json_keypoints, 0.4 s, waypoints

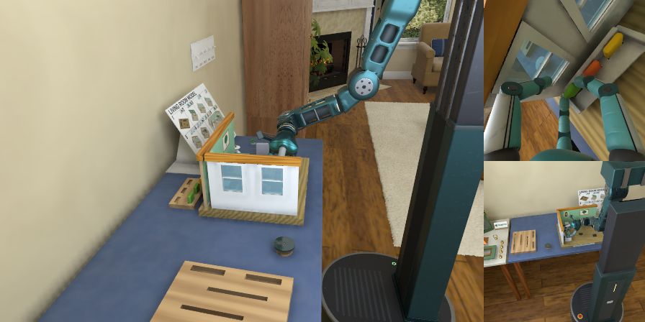R 426 209 116, 11 70 -71, 8 -71 -69, 41, tips 0 -32 152, 24 14 155, -24 14 155. Base. Camera 335 1107 631, 19 -87 -44, -98 -19 -5
{"arm": {"points": [413.0, 125.1, 200.4, 423.5, 231.0, 137.0, 428.5, 187.0, 94.3], "thumb": [0.0, -31.9, 152.4], "index": [24.0, 13.8, 154.9], "middle": [-23.9, 13.8, 155.2]}, "base": [0.0, 0.0, 0.000]}

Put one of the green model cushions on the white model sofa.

{"arm": {"points": [412.5, 125.1, 192.3, 423.6, 230.1, 128.1, 428.4, 188.0, 87.2], "thumb": [0.0, -31.1, 152.4], "index": [21.2, 13.0, 154.3], "middle": [-22.4, 12.5, 155.0]}}
